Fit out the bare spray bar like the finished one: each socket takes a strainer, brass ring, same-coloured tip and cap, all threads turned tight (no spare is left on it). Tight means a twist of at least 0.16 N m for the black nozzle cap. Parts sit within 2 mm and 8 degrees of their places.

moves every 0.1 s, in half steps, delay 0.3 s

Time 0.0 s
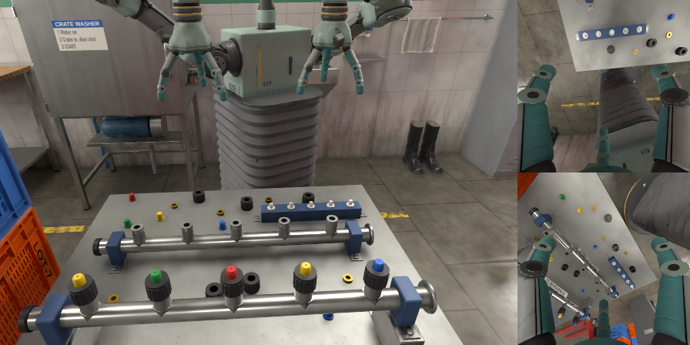C529 R461552441500600500589500547142t500418647i571541647m429541647e403494482 L541553457500600500412500453142t500582647i571459647m429459647e590508507

R501498504 L501498504
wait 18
B504497495
B513490482
B525481465
B536472451
B543466442
B544464439
B541466442
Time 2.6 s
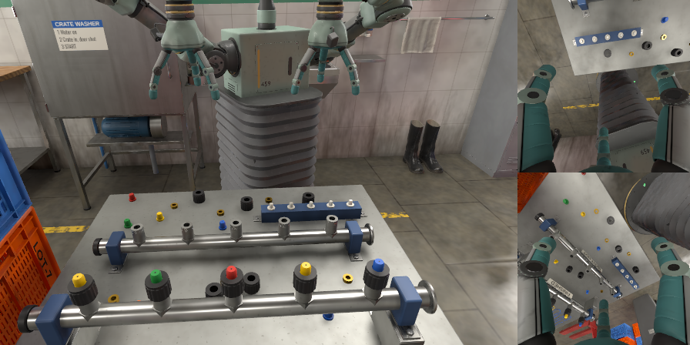C529 R449551436500600499592501539142t500418647i571541647m429541647e395494480 L531553445499600499408499461142t500582647i571459647m429459647e583508488

B534472452
R504488520 B524482467
B510492485
hold
hold
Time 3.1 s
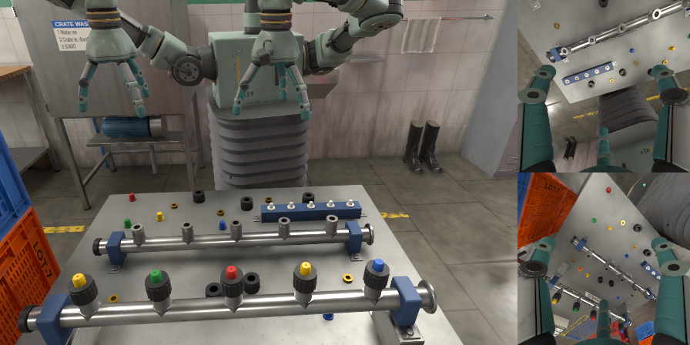C529 R420553421501600501598499522142t500418647i571541647m429541647e375494478 L502554416500600501402501478142t500582647i571459647m429459647e562508450

hold
hold
hold
hold
hold
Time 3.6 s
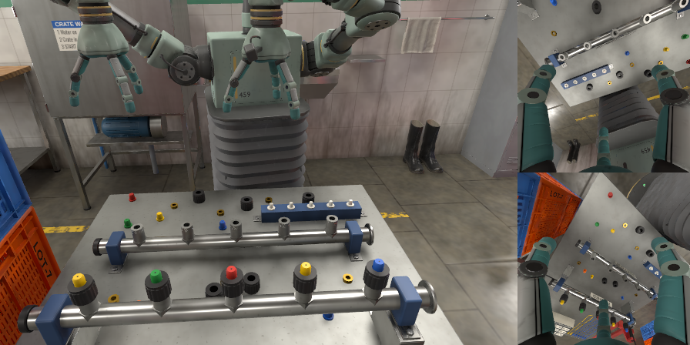C529 R419551423500600500598500520142t500418647i571541647m429541647e375493478 L501553416500600500402500479142t500582647i571459647m429459647e561508450

hold
hold
hold
hold
hold
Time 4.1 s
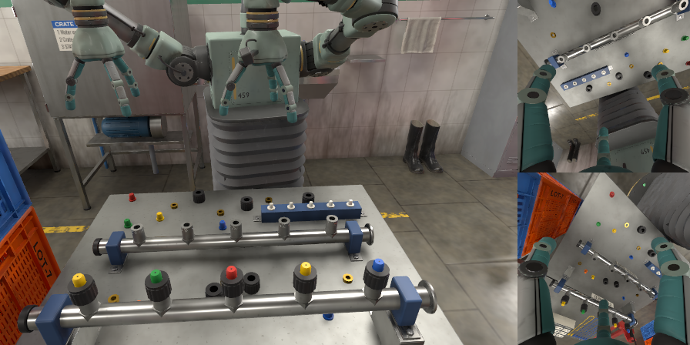C529 R419551422500600500598500520142t500418647i571541647m429541647e375493478 L501553415500600500402500479142t500582647i571459647m429459647e561508449

hold
hold
R500496506
R494496508500502500500
R484498509
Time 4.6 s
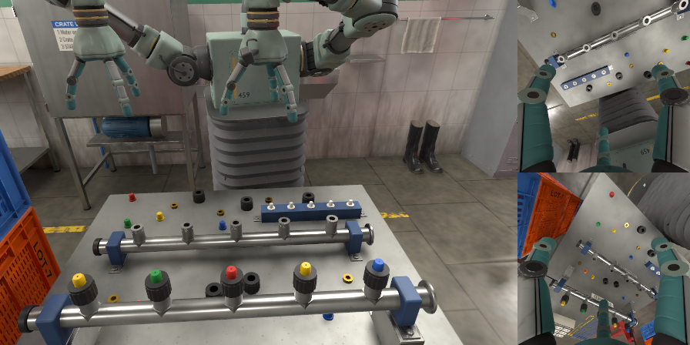C529 R418552422500600500598500520142t500418647i571541647m429541647e375493477 L500553415500600500402500479142t500582647i571459647m429459647e561508449

R473502513499504498500
R465504515497506497500
R459506522497508497500
R453510525499508496500e467528536
R448514529499510496500e464532539
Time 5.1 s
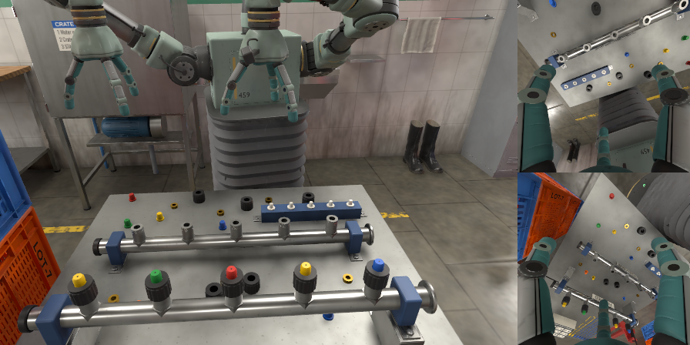C529 R415552423501600500598499519142t500418647i571541647m429541647e372496480 L501553415500600500402500479142t500582647i571459647m429459647e561508449

R447520532500508494500e460542540
R448526533499508492500e456554539
R450534535501506489500e455562537
R455542535503504489500e457568535
R462548533503502489500e457578529
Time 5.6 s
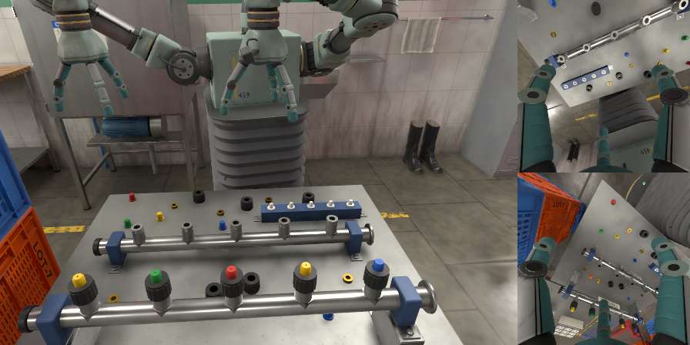C529 R406555428504600499599496513142t500418647i571541647m429541647e364503488 L501553415500600500402500479142t500582647i571459647m429459647e561508449

R472556532503498489500e460586519
R484560528504496486500e464590512
R495564525504492486500e469594501
R508564518504488486500e474598490
R521562512503482489500e479600475
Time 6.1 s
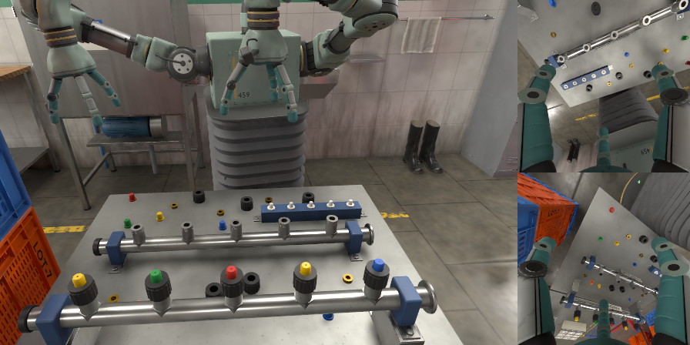C529 R398565434514599500598486512142t500418647i571541647m429541647e355519495 L501553415500600500402500479142t500582647i571459647m429459647e561508449

R534560508503478489500e488594462
R545556503501474491500e493592452
R552552498502472493500e500584441
R559544494499468496500
R564536490497466499500
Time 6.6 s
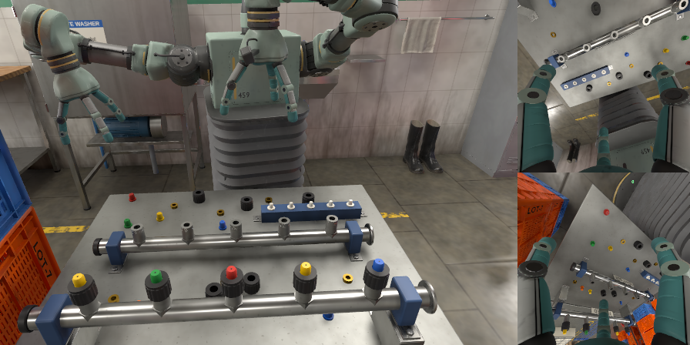C529 R401577436522598504595478520142t500418647i571541647m429541647e351537491 L501553415500600500402500479142t500582647i571459647m429459647e561508449

R565528488496466501500e521554420 Le495502497
R567520485495466504500e524542417
R567512485494464506500e530524417 Le497502499
R567506485492462509500e532514414
R559500488491464511500e533502420
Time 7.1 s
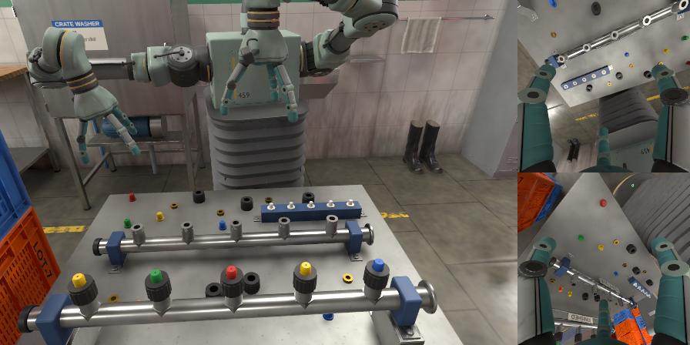C529 R412585435523597508589476540142t500418647i571541647m429541647e354549478 L501553415500600500402500479142t500582647i571459647m429459647e561508449

R553496487492468513500e533494426
R547492489490472514500e533488433
R541490491490474514500e534482441 Le495500497
R537488490490476514500e534480447
R531486492490478514500e528476455
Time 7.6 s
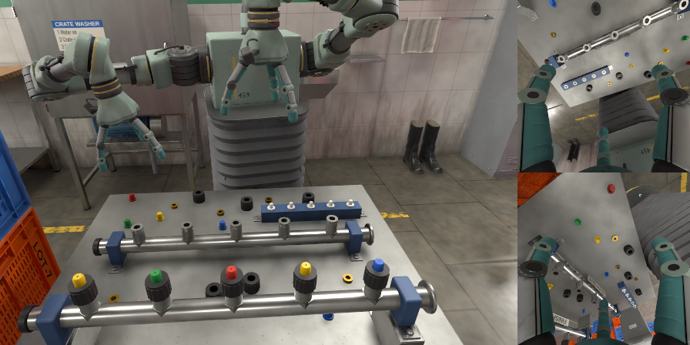C529 R423587431514599508578484561142t500418647i571541647m429541647e360550463 L501553415500600500402500479142t500582647i571459647m429459647e561508449

R525486494492482513500e529476459
R520486496493484511500e522478470
R516488497495488510500e521482472
R512492498496492508500e515486481
R508492499495494506500
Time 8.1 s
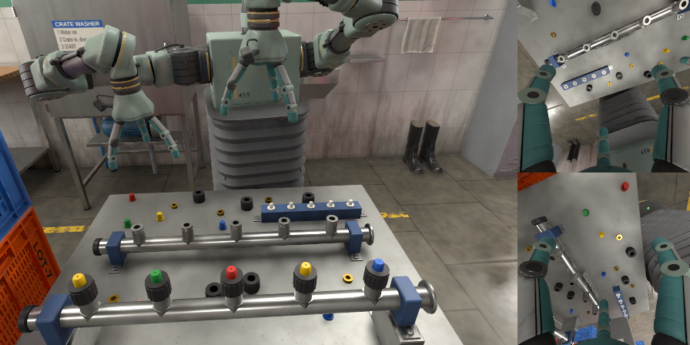C529 R429585429504600502569495572142t500418647i571541647m429541647e366546454 L501553415500600500402500479142t500582647i571459647m429459647e561508449

hold
hold
R503496503500500500500
hold
hold
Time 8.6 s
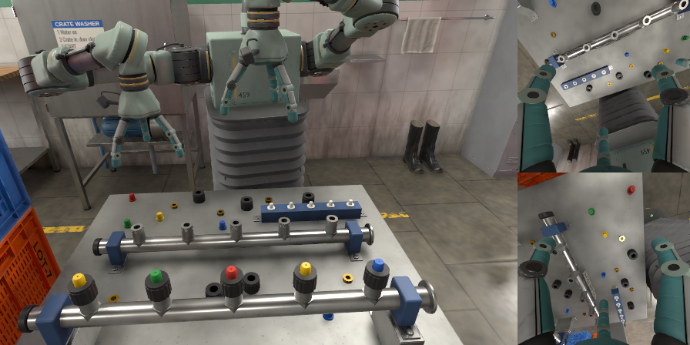C529 R430584428500600500565500576142t500418647i571541647m429541647e368544452 L501553415500600500402500479142t500582647i571459647m429459647e561508449

R501498502
R503498503t500503500i497498500m503498500 L503498503t500497500i497502500m503502500
R514504504500502500500t500512500i490494500m510494500 L513510506500498500500t500488500i490506500m510506500
R530512503500504500500i490494500m510494500 L525524511500494500500t500488500i490506500m510506500
R556524503500508500500t500510499i491495499m509495499 L545548515500490500500t500490500i490505500m510505500
R579536504500510500500t500507499i491495499m509495499 L563566520500486500500t500493500i490505500m509505500
R602546505500512500500t500506500i490495500m510495500 L582588526500484500500t500494500i490506500m510506500
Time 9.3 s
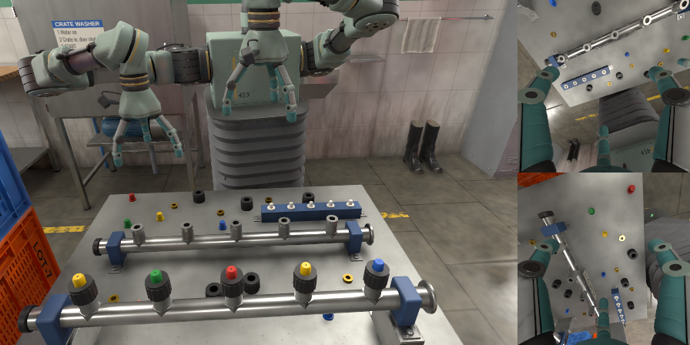C529 R433585429500600500566500575125t500429647i561535647m439535647e368544451 L502556416500600500402500478126t500571647i561465647m439465647e563509449

R619554504500512500500t500506500i489494500m511494500 L594602531500484500500t500495500i491506500m509506500
R628560506500512500500t500506500i489494500m511494500 L601610533500484500500t500494500i491506500m509506500
R630562507500512500500t500507500i490494500m510494500 L602614537500484500500t500493500i490506500m510506500
R633562508498512501500t500508500i490494499m510494499 L602616537500484500500t500492500i490506500m510505500e605592525
R633562508497512499500t500509500i490494495m510494495 L602616537500484500500t500492500i490506497m510505497e601594533
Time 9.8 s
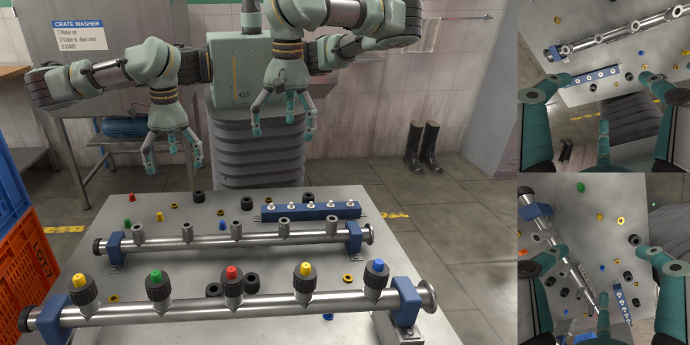C529 R450594429500600500571500570099t500438646i548528647m452528647e383550436 L516571420500600500405500469102t500562647i549472647m451472647e580520449

R633562508499512498500t500509500i490494492m510494492 L604616536500484500500t500492500i490506493m510506493
R632564506499512498500t500509500i488493487m512493487 L604616536500484500500t500492500i490506489m510506490
R632562506500512500500t500511496i489494490m511494490 L603616534500484500500t500492500i489506489m511506489
R630562507500512500500t500512492i490494494m510494494 L603616534500484500500t500489494i490505492m510506492
R624560507500512500500t500512489i492495498m508495498 L597610534500482500500t500488490i491505496m509505495
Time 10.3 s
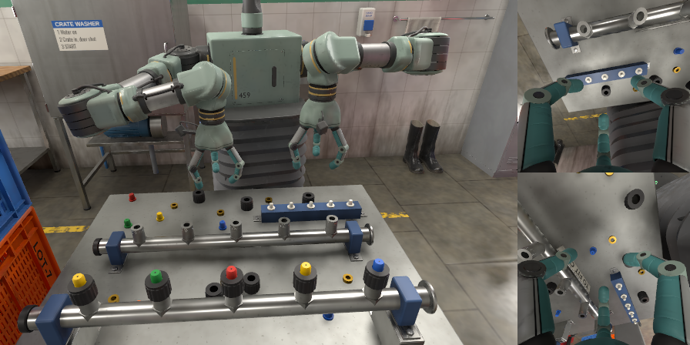C529 R478608430500600500577500564061t500452646i529517636m471517636e408561422 L538597427500600500409500458065t500549647i531482638m468482639e600538456

R613556506499512498500t500513490i495497500m505497500 L590602532500484500500t500488487i493504498m507504498
R594546506497510499500t500510494 L574584527500486500500t500488490
R573534504497510499500t500508497 L557564522499488498500t500491495i498501500
R547520504t500505499 L536540514t500493498
R524510503t500502500 Lt500495500
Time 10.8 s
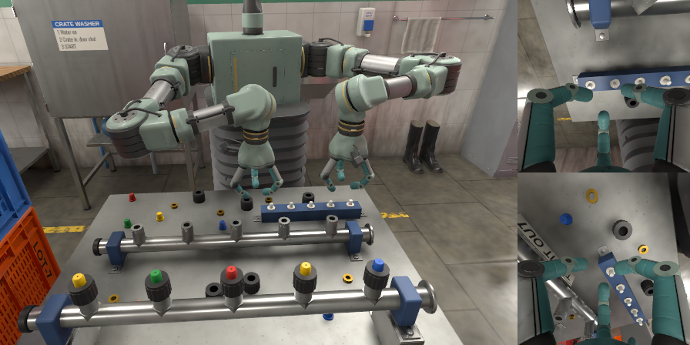C529 R499618430499600501582500558035t500471634i521512633m479512633e432570418 L555616432499600500414499449038t500532634i521488633m479488632e615551469

Rt500497501i493496496m507496496 L505506503500498500500t500505503i497502499m502501499
Rt500502500i499500500m501500500 Lt500500501i499500500m500500501
R498498501i501500500m499500500 Lt500497499
Li501499500m499500500
hold
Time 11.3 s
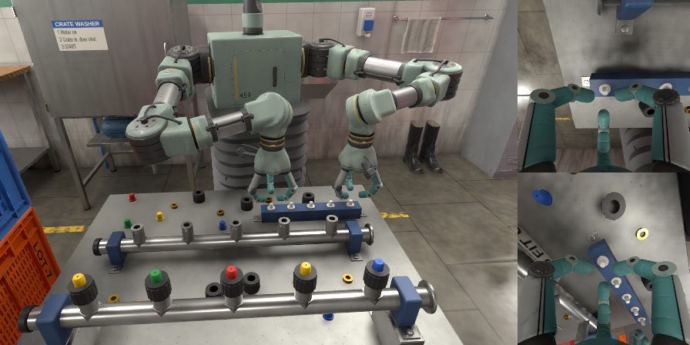C529 R506621430500600500583500555028t500473633i517510631m483510631e438572418 L560621434500600500416500446033t500529634i519489632m481489632e618554472

Li501500500
R497496503 L497496503
L497494503
R497494503
hold
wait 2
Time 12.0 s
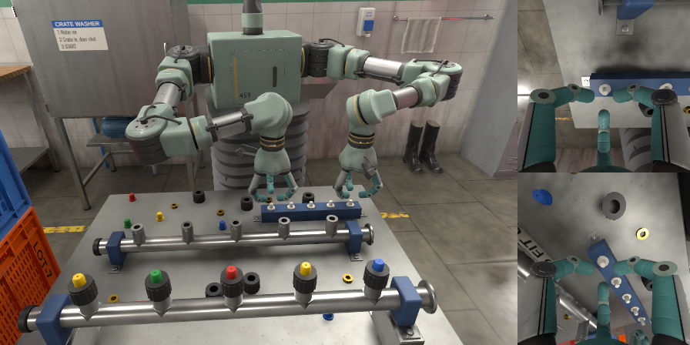C529 R506621431500600500583500556030t500477633i520511632m480511632e438572418 L560621434500600500416500446030t500523632i520489632m480489632e618554472

R496520501t500503499i497499500m503499500 L496520501t500497500i497502500m503501500
R496540501t500505499i496498500m504498500 L494540502t500495500i496502500m504502500
R494548502t500505500i496498500m504498500 L494548502i496502500
R496540501t500504500i496498500m504498500 L496538501t500496500i496502500m504502500
R498524501t500503500i496498500m504498500 L498522501t500497500i496502500m504502500
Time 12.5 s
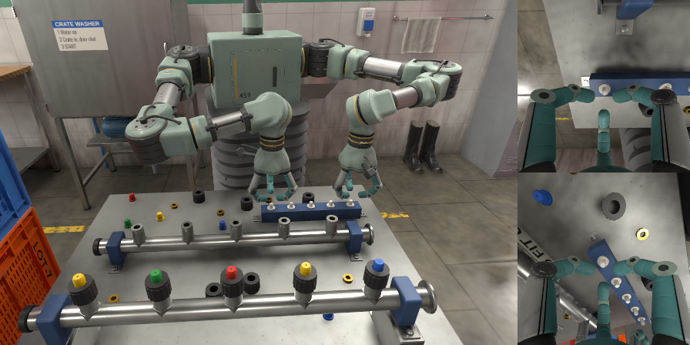C529 R505623430500600500583500556026t500479632i518510632m482510632e437573419 L559623434500600500416500446026t500521632i518490633m482490632e618556472

Rt500503500i496498500m504498500 Lt500497500i496503500m504502500
Rt500504500i496498500m504498500 Lt500496500i496503500m504502500
Rt500504500i496498500m504498500 Lt500496500i496503500m504502500
Rt500504500i496497500m504497500 Lt500496500i496502500m504502500
Rt500504500i496497500m504497500 Lt500496500i495502500m504502500
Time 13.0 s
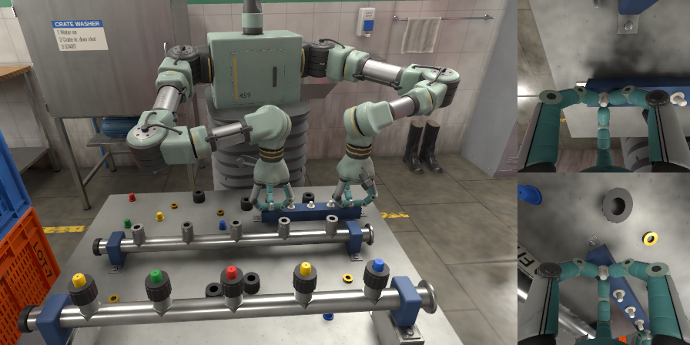C529 R505628430500600500583500556013t500485632i512507632m488507633e437577420 L559628434500600500416500446013t500514632i512493633m488493632e617559472

Rt500504500i496497500m504497500 Lt500498500i499500500m502501500
R497494503t500501499i497499498m503499498 L499494503t500498498i496502497m503502497
R497480503t500504496i494497494m506496494 L499480503t500495496i492505493m507505494
R498458501t500507494i490494491m510494491 L499458503t500493494i489507490m510506491
R498426501 L496426501i490506492m510506493
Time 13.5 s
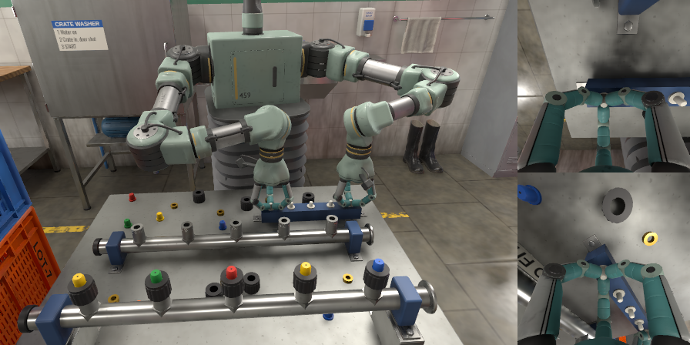C529 R505628430500600500583500556006t500488633i509505634m490505634e437577420 L559628434500600500416500446007t500512633i510494633m490494633e617559472

R493398498 L493398498t500494496m509505493
R475376487i491495493 L477378486i491505493
R452370469 L455370470
R422384447 L425384448
R400406429 L400404431
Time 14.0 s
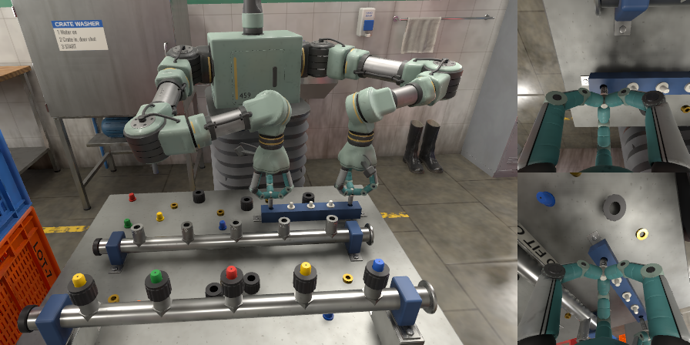C529 R504615430500600500583500556005t500489632i509505632m491505632e437568417 L559615433500600500416500446005t500511631i508495632m490495631e617551471

R381434416 L382432418
R370456409 L371454411
R365474406 L368474408
R365488406500500500500 L367488406
R373498412 L375498412
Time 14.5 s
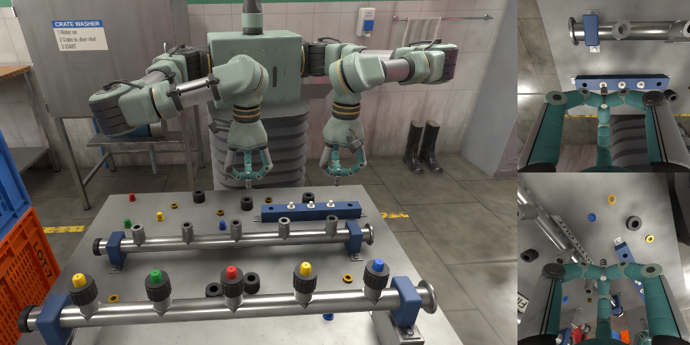C529 R484597414500600500583500556005t500489632i509505632m491505632e418553418 L538597418500600500416500446005t500511631i508495632m490495631e601540456

R384504419 L386506419
R403508434 L405508434
R427506448 L429510449
R454504468 L457506470
hold
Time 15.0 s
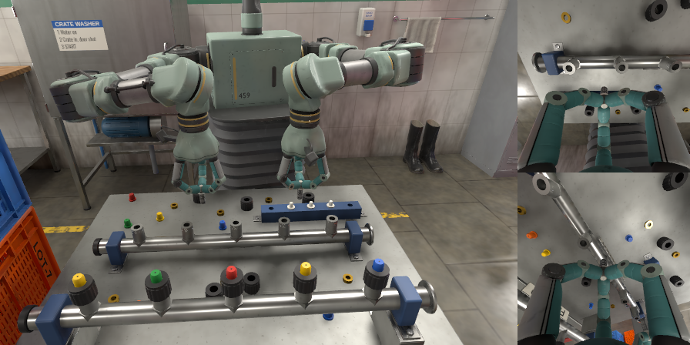C529 R462597399500600500583499556005t500489632i509505632m491505632e398550426 L517597402500600501416501446005t500511631i508495632m490495631e575538443

hold
hold
L501496502
hold
hold
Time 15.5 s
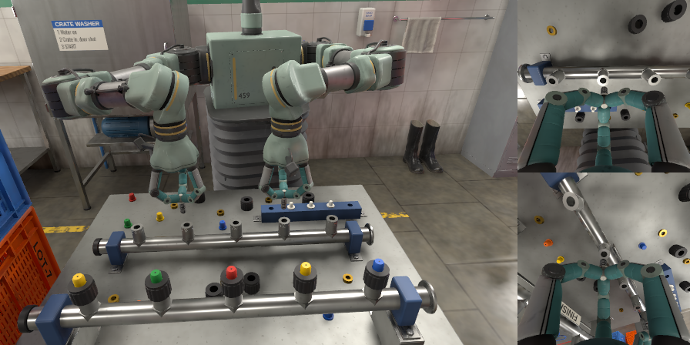C529 R456598395500600500583500556005t500489632i509505632m491505632e395549428 L512598398500600500416500446005t500511631i508495632m490495631e568539441

hold
R504498505 L503496503
R506498505 L506496505
hold
R505496503
R503496503
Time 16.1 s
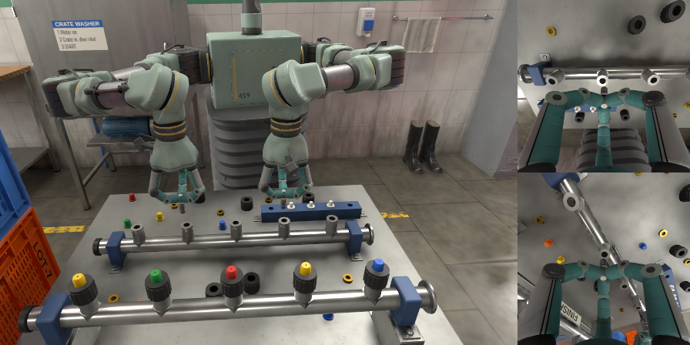C529 R456598395500600500583500556005t500489632i509505632m491505632e395549428 L511598398500600500416500446005t500511631i508495632m490495631e568539441

hold
Li492506493m510504493
hold
R501508504 L503510503e497516497
R503526503 L503530503e496530495
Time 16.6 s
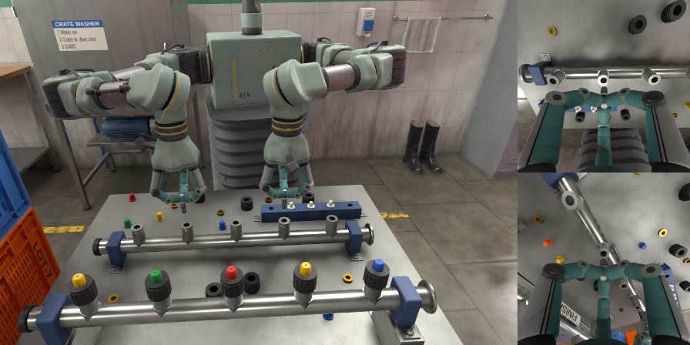C529 R457598395500600500583500556005t500489632i509505632m491505632e395549427 L512598398500600500416500446005t500511631i509495632m491494631e568539441

R503540503 L503544503e499538496
R503542501 L503544501e496540495
R503536501e502534499 L503538501e496534495
R503528501 L503528503
R501530504 L501530504
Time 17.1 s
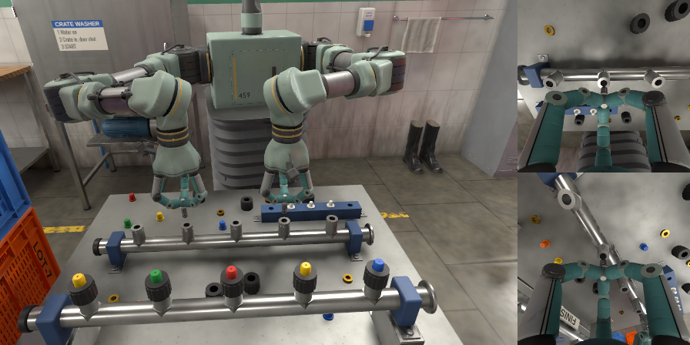C529 R457603395500600500583500556005t500489632i509505632m491505632e395553428 L512604398500600500416500446005t500511631i509496632m491494631e568543441

R501534504 L501534504
R501536504 L501538504
R501538502 L501538504
R501530502 L501528504m509506493
L501516504
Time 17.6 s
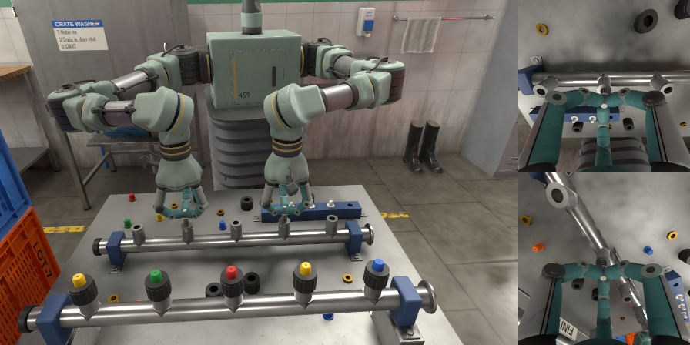C529 R457610395500600500583500556005t500489632i509505632m491505632e395558428 L512610398500600500416500446005t500511631i509496632m491494631e569548441

R501506504
hold
hold
hold
Rt500505497i493496495m507496494 Lt500495497i493504495m507504495
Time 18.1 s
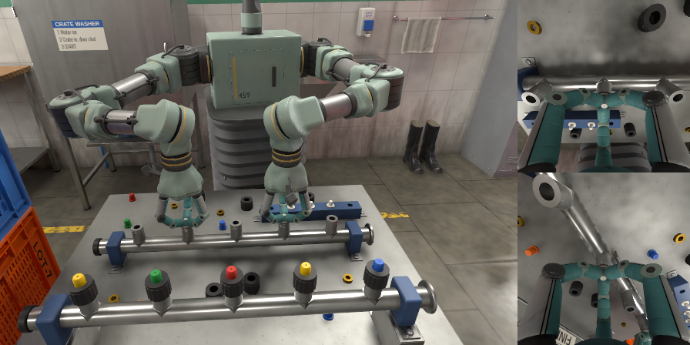C529 R457614395500600500583500556005t500489632i509505632m491505632e395560428 L512614398500600500416500446005t500511631i509496632m491494631e569551441

Rt500502499i498499498m503499498 L503498501500498500500t500498499i498501499m502501499
Rt500499500i501500500m499500500 Lt500501500i501500500m499500500
Rt500498500i502501500m498501500 Lt500502500i502499500m498499500
Rt500496500i503501500m497501500 Lt500504500i503499500m497498500
R503494501t500496500i503502500m496502500 L501496502t500504500i504498500m497498500
R503478501500504500500t500488500i511506500m489506500 L501478502500496500500t500513500i511493500m489494500
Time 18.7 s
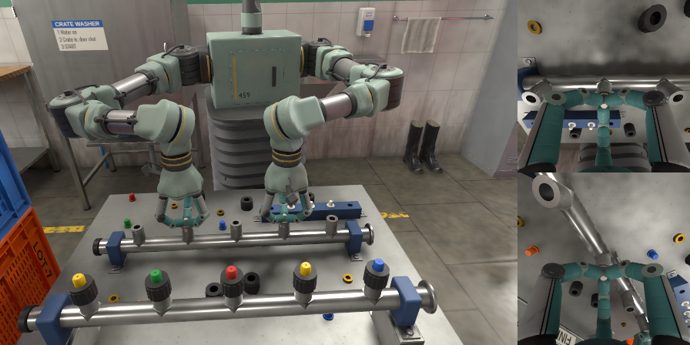C529 R457614395500600500583500556008t500487632i510506632m490506632e395560428 L512614398500600500416500445008t500512632i510495632m490494632e569551441

R501454502500508500500t500487501i512507501m488507501 L500454506500492500500t500513501i512492501m488493501
R495418497500514500500 L499422523500486500500
R486396488500518500500 L494406548500482500500
R458408459500520500500 L488424594500478500500m498499500
R428444431500520500500i501501500 L482462634500476500500
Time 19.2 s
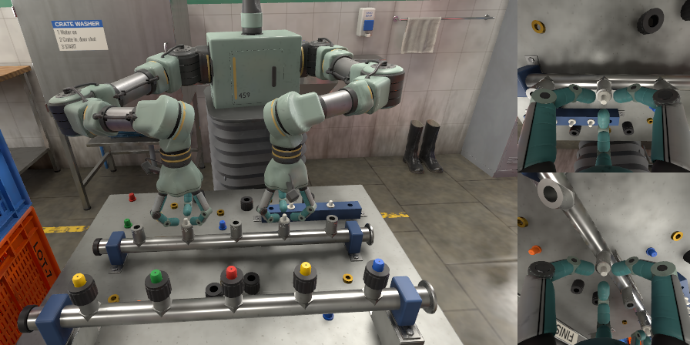C529 R457609395500600500585500553035t500474633i522512633m478512633e395557428 L512610399500600500418500442036t500527632i522487633m478487632e569547441

R404504411500522500500 L480512660500476500500e537532509
R398554402500522500500e491508505 L479548666500476500500e527564506
R398596404500522500500e499548503 L479578664502476499500e514588504
R404614409498522501500 L481592657502476499500e503598503
R414620420498522501500 L482602642500476500500e491608505
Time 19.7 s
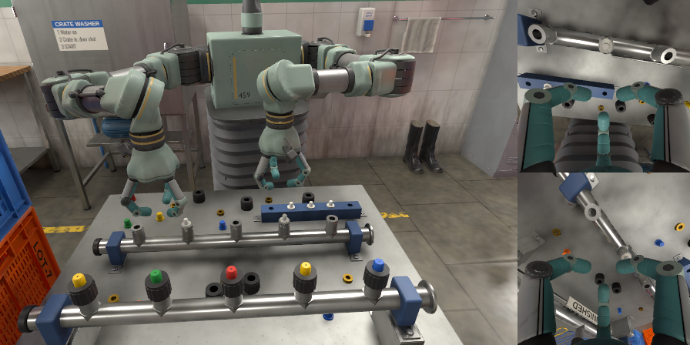C529 R444601382501600501591499540039t500472633i524514633m476513633e392551429 L508604422500600499428500431040t500528633i524486633m476486632e575546443

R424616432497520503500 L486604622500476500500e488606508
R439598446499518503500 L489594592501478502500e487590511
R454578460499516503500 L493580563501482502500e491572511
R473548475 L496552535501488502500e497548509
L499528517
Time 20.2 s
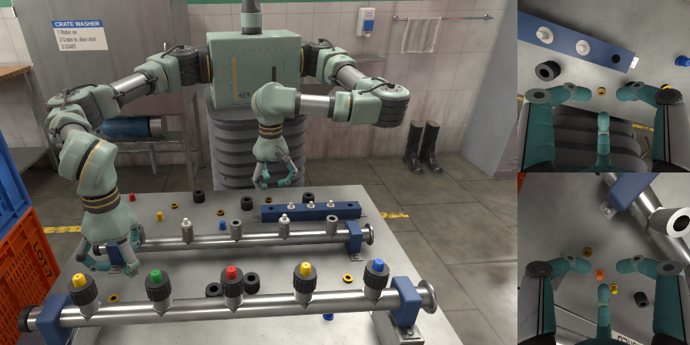C529 R427623366500600501596499527039t500472633i524514633m476513633e395562429 L505623448501600500440500420040t500528633i524486633m476486632e574565444

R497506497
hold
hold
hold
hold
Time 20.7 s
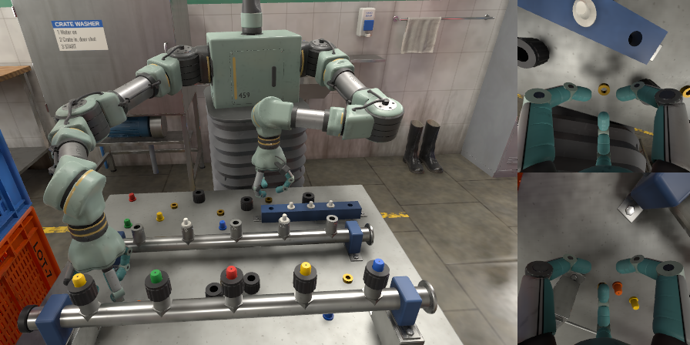C529 R424630362500600501597500523039t500472633i524514633m476513633e397565428 L504630452500600500444500417040t500528633i524486633m476486632e574571445

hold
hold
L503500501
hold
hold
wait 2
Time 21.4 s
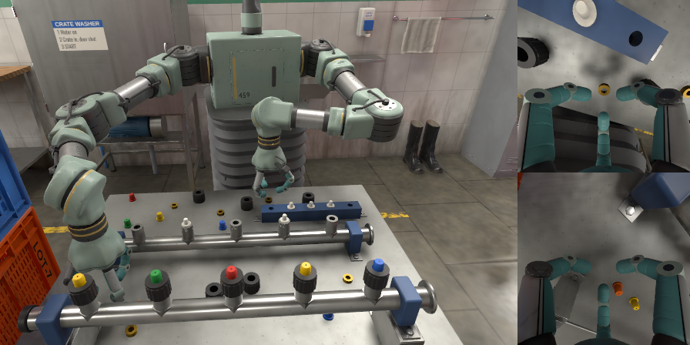C529 R424630362500600500597500523039t500472633i524514633m476513633e397565428 L504630452500600500444500417040t500528633i524486633m476486632e574571445

R509484508500514500500t500495502i507504504m493504504 L510486497500506500500t500498500i499501499m501501500
R519472513502530499500t500491508i514508513m486508513 L520474490500514500500t500496499i496503498m504502499
R541464525503550501500t500477514i517510512m483510512 L542464474500524500500t500496500i497502500m503502500
R563464534504566501500t500473511i523513509m477514509 L563464459500530500500t500498499i498501499m502501499
R583476543505574503500t500470506i524514503m476514503 L585466444500534500500t500496498i494503497m505503497
R590488545507576502500t500474501i525515501m475515501 L599468435500536500500t500501500i499501500m501501500
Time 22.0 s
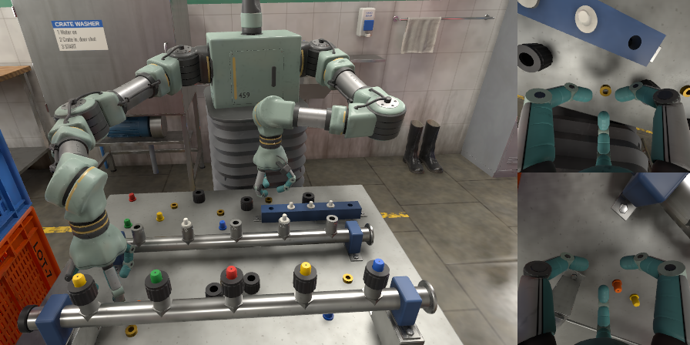C529 R427627364500600501600500506073t500456644i539522645m461522645e397564428 L508627449500600500438500422033t500524632i521488632m479488632e576568445

R577506536508570504500t500478500i521512500m479512500 L602474432500536500500t500498499i495503498m505503498
R558518524505560503500m487508499 L597478436500536500500t500501501i500500501m500500501
R535518512503540503500t500493499 L582484447500532500500t500497499i496502499m504502499
Rt500496499 L564488458500528500500t500500501i503498502m498499502
L540492475
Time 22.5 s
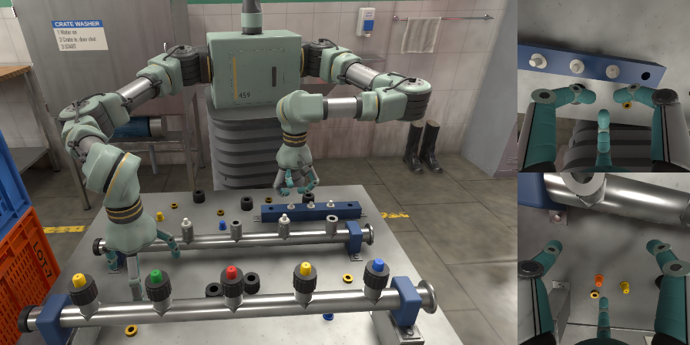C529 R441626371500600505592502461142t500421647i570541647m430541647e401567426 L526622437500600500421500439026t500523631i517490631m482490631e593558451

Lm497498502
Lt500501501
hold
hold
L501520502t500495500i497502500m503502500
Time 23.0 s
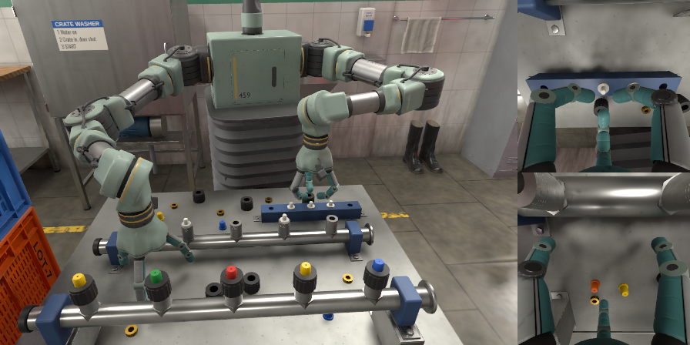C529 R443628371499600506590503456142t500417646i571541647m430541647e402568426 L532621432500600500415500447030t500523633i520489632m481489633e598555454

L501540502t500494500i496502500m504503500
L501548502i496502500m504503500
L501540502498502501500t500496500i496502500m504503500
Lt500497500i496502500m504502500
Lt500497500i496502500m505502500
Lt500496500i496502500m505502500
